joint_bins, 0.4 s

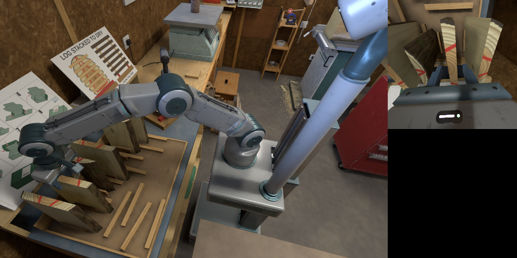R joints -32 45 1 61 -8 64 35, 648 346 256, 21 0 -98, 0 100 0, 50. Torso joints 598. Base. Camera 160 547 844, 14 -67 -73, -97 -23 2

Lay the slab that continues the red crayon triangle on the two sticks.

129 133 128 131 128 120 128 116 128 128 128 128
